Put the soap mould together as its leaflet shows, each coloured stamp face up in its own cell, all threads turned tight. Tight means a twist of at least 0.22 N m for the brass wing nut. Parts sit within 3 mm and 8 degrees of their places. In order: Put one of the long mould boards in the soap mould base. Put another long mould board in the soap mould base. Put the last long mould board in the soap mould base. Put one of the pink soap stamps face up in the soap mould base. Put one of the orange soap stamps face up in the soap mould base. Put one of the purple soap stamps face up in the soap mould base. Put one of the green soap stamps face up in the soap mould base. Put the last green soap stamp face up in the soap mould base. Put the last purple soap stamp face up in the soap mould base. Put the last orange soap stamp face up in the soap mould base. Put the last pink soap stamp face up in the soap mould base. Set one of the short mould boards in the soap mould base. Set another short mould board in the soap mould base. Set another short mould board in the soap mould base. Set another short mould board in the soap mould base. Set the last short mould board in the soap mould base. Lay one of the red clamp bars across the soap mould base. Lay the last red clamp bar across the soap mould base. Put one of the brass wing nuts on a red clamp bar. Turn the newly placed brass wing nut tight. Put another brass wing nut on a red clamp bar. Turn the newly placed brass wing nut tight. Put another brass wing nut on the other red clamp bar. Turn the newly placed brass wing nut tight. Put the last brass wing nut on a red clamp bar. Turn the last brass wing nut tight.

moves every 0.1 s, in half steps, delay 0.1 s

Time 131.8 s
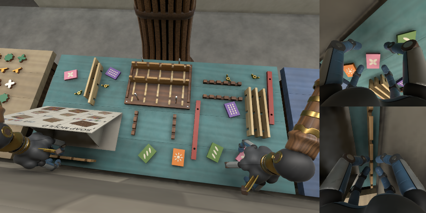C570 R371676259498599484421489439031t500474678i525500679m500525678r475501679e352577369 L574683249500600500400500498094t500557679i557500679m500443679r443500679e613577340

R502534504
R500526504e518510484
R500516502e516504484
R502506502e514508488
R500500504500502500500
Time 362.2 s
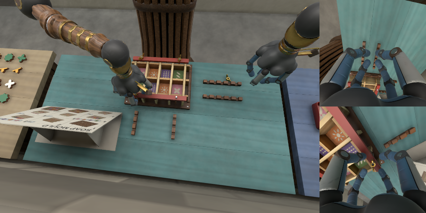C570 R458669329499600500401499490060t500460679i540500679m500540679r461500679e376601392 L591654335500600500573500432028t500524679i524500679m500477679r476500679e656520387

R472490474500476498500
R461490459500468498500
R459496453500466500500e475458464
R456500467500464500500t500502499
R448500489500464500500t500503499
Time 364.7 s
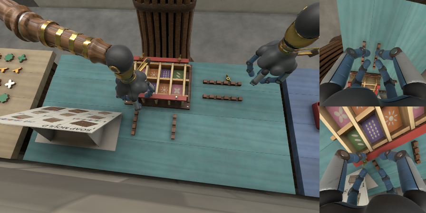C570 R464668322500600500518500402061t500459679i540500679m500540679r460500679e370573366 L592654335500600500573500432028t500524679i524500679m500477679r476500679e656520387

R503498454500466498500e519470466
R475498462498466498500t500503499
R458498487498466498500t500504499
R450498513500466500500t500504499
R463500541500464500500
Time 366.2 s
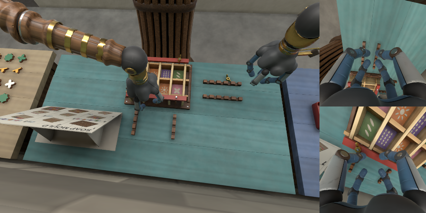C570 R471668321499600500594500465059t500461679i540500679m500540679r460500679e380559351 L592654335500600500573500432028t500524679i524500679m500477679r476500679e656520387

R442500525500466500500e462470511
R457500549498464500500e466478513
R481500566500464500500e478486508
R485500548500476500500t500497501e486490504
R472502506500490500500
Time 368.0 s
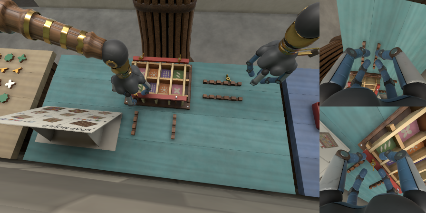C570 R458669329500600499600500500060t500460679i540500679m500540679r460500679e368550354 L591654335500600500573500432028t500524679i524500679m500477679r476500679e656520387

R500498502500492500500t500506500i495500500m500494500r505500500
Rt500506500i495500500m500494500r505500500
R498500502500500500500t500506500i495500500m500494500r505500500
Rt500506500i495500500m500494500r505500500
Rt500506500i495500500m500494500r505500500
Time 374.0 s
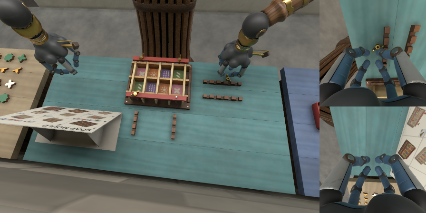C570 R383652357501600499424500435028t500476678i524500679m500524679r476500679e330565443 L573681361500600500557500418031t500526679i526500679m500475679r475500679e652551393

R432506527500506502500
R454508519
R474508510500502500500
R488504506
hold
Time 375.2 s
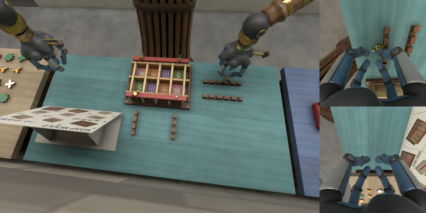C570 R369654362500600499422499438028t500476678i524500679m500524679r476500679e329561456 L573681361500600500557500418031t500526679i526500679m500475679r475500679e652551393

hold
L500508502
L500518502
L500526504
L502528504
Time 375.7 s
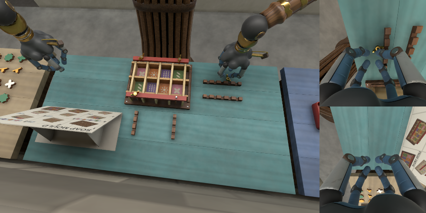C570 R369654362500600499422499438028t500476678i524500679m500524679r476500679e329561456 L573684361500600500557500418031t500526679i526500679m500475679r475500679e651552393

L502524502
L500516500498500500500e494518506
L500508502e498514510
Le498508506
L500504510e500512516
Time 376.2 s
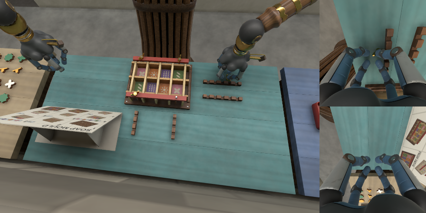C570 R369654362500600499422499438028t500476678i524500679m500524679r476500679e329561456 L574689361500600499557499418030t500525678i526500679m500475679r475500679e650556395

L502504516e502518532
L502504524e503522544
L504504526e501524550
L504504528e499526554
L504504526502500500500e497528558
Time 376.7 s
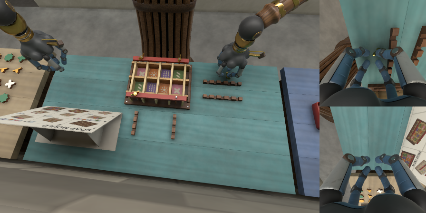C570 R369654362500600499422499438028t500476678i524500679m500524679r476500679e329561456 L574689365500600499557499418031t500526679i526500679m500475679r475500679e651561404

L502504524e495530560
L504504524e493530562
L504504522e491528558
L502502518e491522546
L502492514
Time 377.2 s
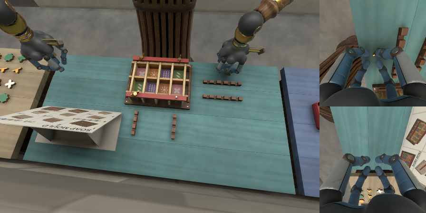C570 R369654362500600499422499438028t500476678i524500679m500524679r476500679e329561456 L575689370500600499557499418031t500526679i526500679m500475679r475500679e650568421

L502480506502498500500e510482490
L504470496500484500500e514470476
L506470490500468500500e514470478
L512480482500456502500e512472470
L514494478500448502500e506486478
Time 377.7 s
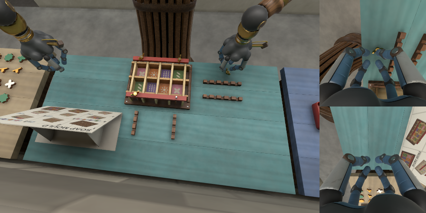C570 R369654362500600499422499438028t500476678i524500679m500524679r476500679e329561456 L576683369500600499570499429031t500526679i526500679m500475679r475500679e652564421

L514504480500456500500
L510508486500470500500
L506506494500484500500
hold
hold
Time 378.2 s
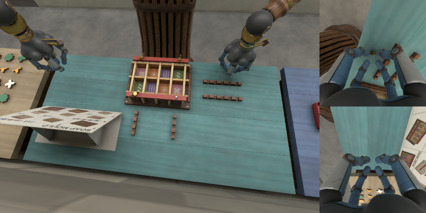C570 R369654362500600499422499438028t500476678i524500679m500524679r476500679e329561456 L578684365500600500588500453031t500526679i526500679m500475679r475500679e652564421

L500508502
L500518502
L502526502
L502532502
L502526502
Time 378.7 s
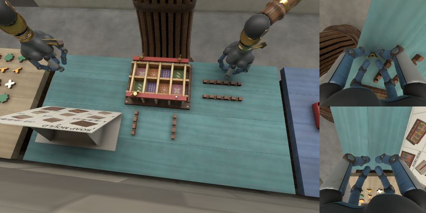C570 R369654362500600499422499438028t500476678i524500679m500524679r476500679e329561456 L579688365500600500588500452031t500526679i526500679m500475679r475500679e651566420

L500516502
L500508502
hold
hold
Lt500495500i495500500m500504500r505500500
hold
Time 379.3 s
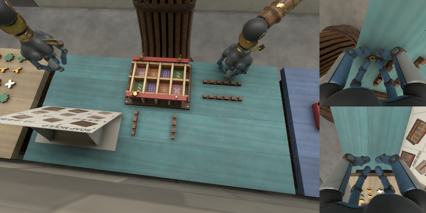C570 R369654362500600499422499438028t500476678i524500679m500524679r476500679e329561456 L579691365500600500588499452031t500526679i526500679m500475679r475500679e650568420

Lt500495500m500504500r505500500
Lt500495500i495500500m500505500r505500500
Lt500495500i495500500r505500500
Lt500495500i495500500m500505500r505500500
Lt500495500i495500500m500505500r505500500
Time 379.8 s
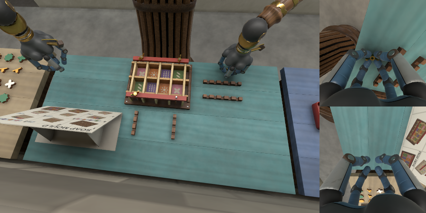C570 R369654362500600499422499438028t500476678i524500679m500524679r476500679e329561456 L579691365500600499588499452016t500517679i518500679m500481679r482500679e650568420

Lt500499500i499500500m500501500r501500500
Lt500497498i495500497m500504497r505500497
Lt500494496i491500494m500509494r509500494
Lt500492495i488500493m500512493r512500493
Lm500511494
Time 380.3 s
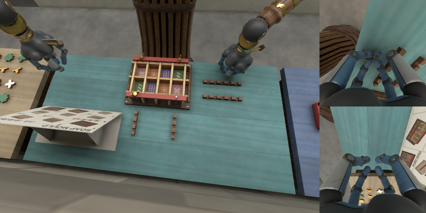C570 R369654362500600499422499438028t500476678i524500679m500524679r476500679e329561456 L579691365500600500588499452012t500515678i516500678m500483678r484500678e650568420

L500500504
L500488502500498500500
L498474502500496500500
L496456500500494500500e514468480
L492440496500490500500e518456470
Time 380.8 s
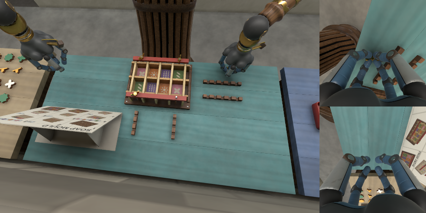C570 R369654362500600499422499438028t500476678i524500679m500524679r476500679e329561456 L578688365500600500589500454012t500515678i516500678m500483678r484500678e650567420

L478424486500486500500e512472478
L462418479502480502500e500496482
L435424465502474502500e481530466
L413438451500468500500
L397460442500464500500
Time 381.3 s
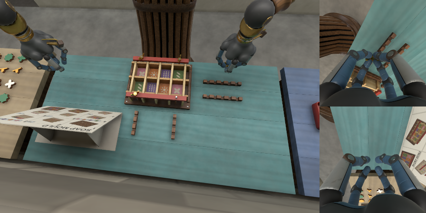C570 R369654362500600499422499438028t500476678i524500679m500524679r476500679e329561456 L567667358500600500596500472012t500515678i516500678m500483678r484500678e652563414

L391480436500462500500
L387492436500462500500
L387498438500462500500e397596430
L389500440500464500500e389590436
L391500440498466500500
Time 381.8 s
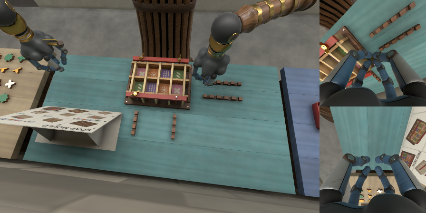C570 R369654362500600499422499438028t500476678i524500679m500524679r476500679e329561456 L536663340500600501600500509012t500515678i516500678m500483678r484500678e630588393

L393500440498470500500
L401498443498474500500
L417500453496480500500
L437502465496488500500
L466506479
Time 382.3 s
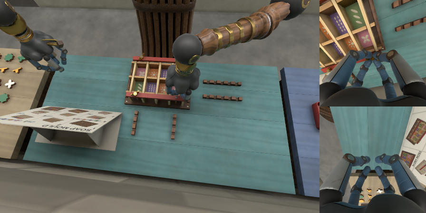C570 R369654362500600499422500438028t500476678i524500679m500524679r476500679e329561456 L509663325500600502594499533012t500515678i516500678m500483678r484500678e601604377

L490512492496498502500
L502508498
hold
hold
hold
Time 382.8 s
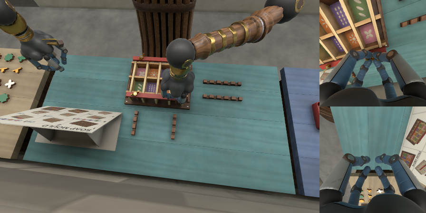C570 R369654362500600499422499438028t500476678i524500679m500524679r476500679e329561456 L506665323500600500594500535012t500515678i516500678m500483678r484500678e596605375

hold
hold
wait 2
Li489499494m501511494r511499494
hold
hold
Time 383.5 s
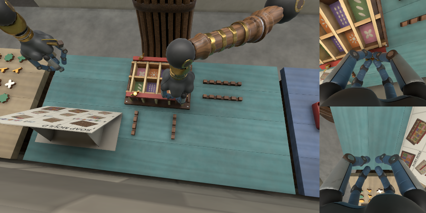C570 R369654362500600499422499438028t500476678i524500679m500524679r476500679e329561456 L506665323500600500594500535012t500515678i516500678m500483678r484500678e596605375

L504504500
L506508500500502498500
L506508502
L502508502
L502506502
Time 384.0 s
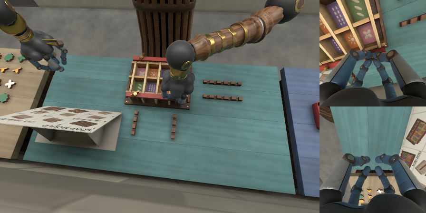C570 R369654362500600499422499438028t500476678i524500679m500524679r476500679e329561456 L507666323501600500594499534012t500515678i516500678m500483678r485500678e596605375

L502504502
hold
hold
hold
L502504502500500502500
L502508502500506502500
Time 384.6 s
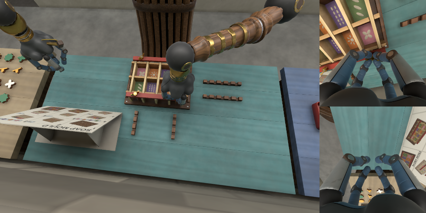C570 R369654362500600499422499438028t500476678i524500679m500524679r476500679e329561456 L507668323501600500594499534012t500515678i516500678m500483678r485500678e596605375

L502504502500542502500
L502500502500582500500
L502502502500598500500
L502500502500600502500
L502500502500602502500
